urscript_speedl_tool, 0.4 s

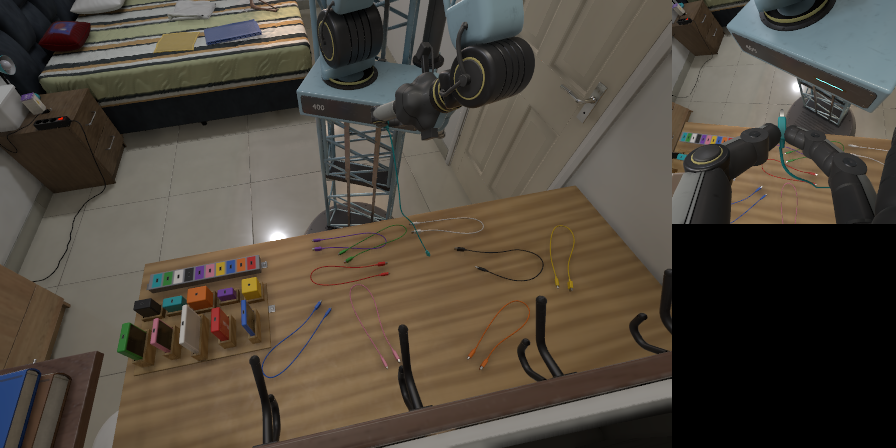R 100 449 600, -39 71 59, 92 27 28, 1, tips 0 -15 175, 30 121 160, 0 10 177, -30 126 155. Camera 1016, -3 81 58, 100 4 0

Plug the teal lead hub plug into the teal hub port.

speedl(in_tool([-0.026, -0.220, 0.162, 0.16, 0.00, 0.07]), a=5)
rq_move(255)
set_thumb([0.000, 0.000, 0.000])
set_index([0.000, 0.000, 0.000])
set_middle([0.000, 0.000, 0.000])
set_ring([0.000, 0.000, 0.000])
